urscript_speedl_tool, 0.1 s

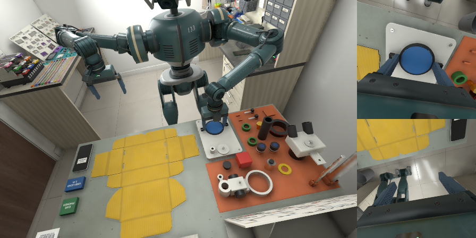R -363 421 590, 0 100 0, -99 0 -16, 110. L 87 635 530, 0 100 0, 99 0 16, 87. Base. Camera 667, -10 73 68, 99 14 0

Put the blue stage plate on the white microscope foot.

speedl(in_tool([0.000, 0.000, 0.000, 0.00, 0.00, 0.00]), a=5) # right
rq_move(0) # right
speedl(in_tool([0.007, 0.054, -0.080, 0.00, 0.00, -0.44]), a=5) # left
rq_move(54) # left
set_base([0.000, 0.000, 0.00])
